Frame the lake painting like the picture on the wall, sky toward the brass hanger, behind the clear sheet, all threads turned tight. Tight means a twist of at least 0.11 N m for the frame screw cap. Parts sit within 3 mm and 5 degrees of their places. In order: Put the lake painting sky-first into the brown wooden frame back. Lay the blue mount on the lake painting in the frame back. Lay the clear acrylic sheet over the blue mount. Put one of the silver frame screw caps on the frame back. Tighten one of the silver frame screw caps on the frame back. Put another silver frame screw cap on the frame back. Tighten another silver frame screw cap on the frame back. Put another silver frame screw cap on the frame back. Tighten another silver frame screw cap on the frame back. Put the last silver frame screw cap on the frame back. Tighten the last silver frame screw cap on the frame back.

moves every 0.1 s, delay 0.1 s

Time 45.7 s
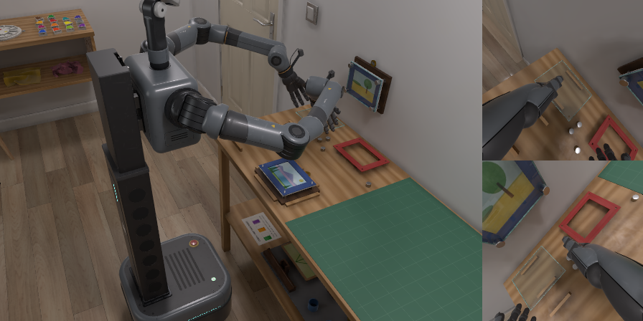C538 R582723631486551585562572467027t557603574i533640601m506653602r478644597e538686513 L572724647558552437489428431026t558397574i533360601m506347601r478356597e457664680

R520512543501501497500 L517512544501499497500
R517517536 L515516537501499498500
R513519528501501499500 L512518529
R510517519 L509517520
R508514512501501499500 L506514513
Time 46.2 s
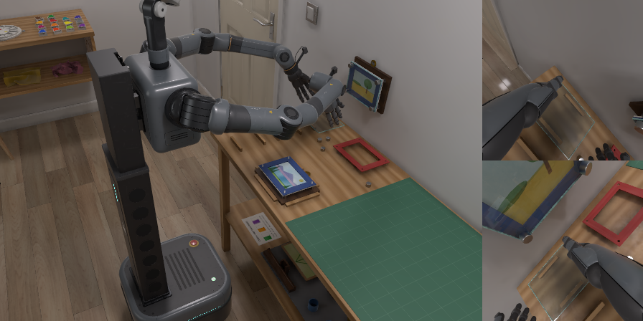C538 R590730651488551585563570467027t558603574i533640601m506653602r478644597e536685540 L581732668559551437487429430026t558397574i533360601m506347601r478356597e460674676

R505508505 L503507506
hold
L500500500
hold
hold
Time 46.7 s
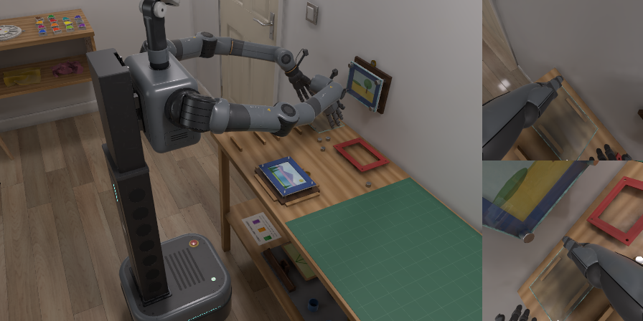C538 R592733653489550586564570467027t558603574i533640601m506653602r478644597e533686545 L582735670560551438487430430026t558397574i533360601m506347601r478356597e462677674

R500507499 L501507498
R500515499 L501514496
R499519500 L501519494500501500500
R498518502 L501518495
R498512503 L502512496
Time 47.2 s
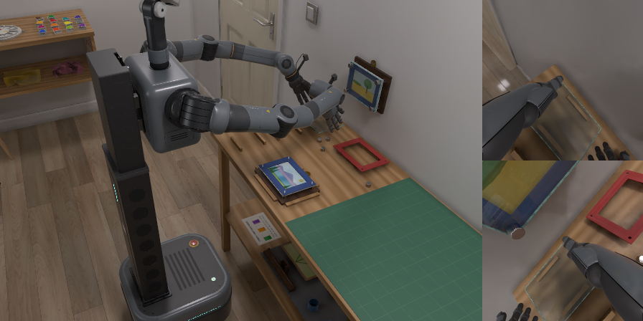C538 R592739653489550586564570467027t558603574i533640601m506653602r478644597e532688546 L582741669559551437486430430026t558397574i533360601m506347601r478356597e463680673

R497505505 L503505494
R497500506 L502500494
R497500505 L502499494
R497500505 L503499495
R497499505m500501499 L503500495m500501502
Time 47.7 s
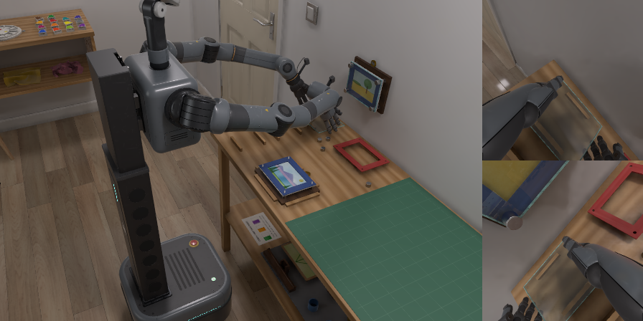C538 R590742656489550586564570467027t558603574i533640601m506654601r478645597e531689549 L584743666559551437486430430027t558397574i533360601m506346600r478356596e465681671

Rm500501499 Lm500501502r500501501
Lr500501502
Rm500499501 L500500497m500503503
Rm500498502 Lr500502503
Rr500497503 Lm500503504r500502502
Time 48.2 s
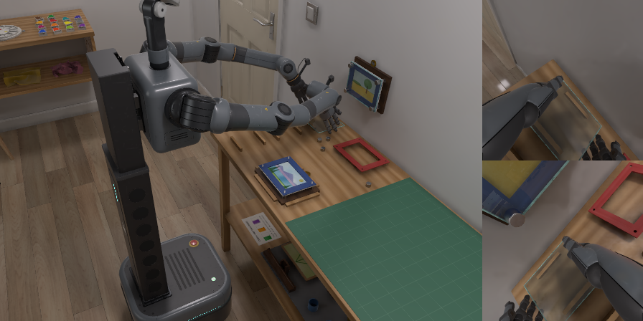C538 R590742656489551585564569467028t558603574i533640601m506656598r478646595e530688550 L584743665559551438487430430027t558397574i533360601m506345599r478354595e466681671

R499499502m500497503r500497504 Lm500504504
R498499503m500495504r500496504 L501500496m500504505r500502502
R498499504m500495505r500496504 L502500495r500503504
Rm500496504
R497498504m500496504r500496504 L501499496m500505506r501504505
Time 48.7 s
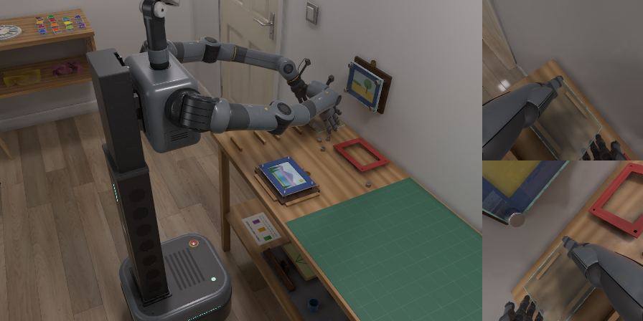C538 R590742657490551585564569466027t558603574i533640601m506654599r478645596e530688551 L584743665559552438487430429027t558397574i533360601m506345599r478354595e466681670

hold
Rm500495505r501496505 Lm500506506r501505505
R497498504m500495506 L501498495
R497492503 L501493495m500506506
R496485502m500495507 L501487494m500505506
R495478498i500503496 L499479490m500506507r500504505
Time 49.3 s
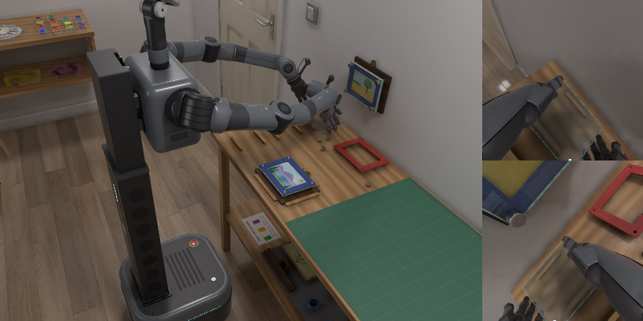C538 R590741657490552585564569466027t558603574i533640600m506654599r478645596e531688550 L584742666559552439487431429027t558397574i533360600m506347600r478356596e466680671

R493475492m500494507r501496505 L497475483
R489476480m500494507 L493476471
R485481469m500494507 L489480459
R482486459 L486485450
R479489454m500494507 L485489445e496478504
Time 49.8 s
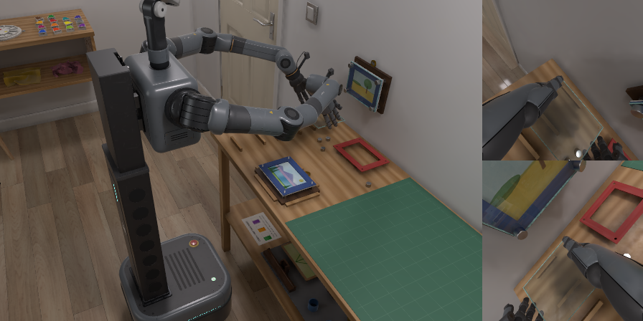C538 R587730647491552585564569465027t558603574i533640600m506653601r478645597e537686535 L580732656560552439488431429027t558397574i533360600m506347601r478356597e462671675

R478493452 L483493442498501499500e500480501
R478495452 L483495442
R477497452 L483498442m500506507
R478498452e488500447 L483498442
R478499452m500495506 L482499442
